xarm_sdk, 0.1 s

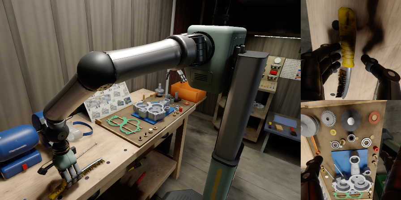R 451 -372 231, -1 0 -100, -100 0 1, 122, tips 0 -71 146, 23 99 132, 0 69 147, -23 102 129. L 374 614 26, -1 0 -100, 100 9 -1, 42, tips 0 31 144, 23 -30 146, 0 -29 146, -23 -29 146. Base. Camera -198 833 632, 54 -74 -40, -80 -60 4
right.set_servo_cartesian([451.2, -372.1, 231.4, 179.6, 0.1, -89.9])
right.set_gripper_position(822)
right.move_thumb(0.0, -70.6, 145.7)
right.move_index(23.0, 99.5, 132.0)
right.move_middle(0.0, 69.0, 147.1)
right.move_ring(-23.0, 102.3, 129.4)
left.set_servo_cartesian([374.3, 614.5, 26.1, -179.4, 0.0, 94.9])
left.set_gripper_position(283)
left.move_thumb(0.0, 30.7, 144.5)
left.move_index(23.0, -29.7, 146.3)
left.move_middle(0.0, -29.0, 146.3)
left.move_ring(-23.0, -29.4, 146.5)
base.move(0.0, 0.0, 0.0)

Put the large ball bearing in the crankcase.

right.set_servo_cartesian([451.1, -372.3, 231.4, 179.6, 0.1, -89.9])
right.set_gripper_position(705)
right.move_thumb(0.0, -61.1, 144.7)
right.move_index(23.0, 102.2, 129.1)
right.move_middle(0.0, 58.5, 146.0)
right.move_ring(-23.0, 102.7, 129.0)
left.set_servo_cartesian([382.8, 585.8, 49.9, -179.5, 0.3, 94.3])
left.move_thumb(0.0, 31.5, 144.4)
left.move_index(23.0, -29.4, 146.2)
left.move_middle(0.0, -28.7, 146.2)
left.move_ring(-23.0, -29.1, 146.5)
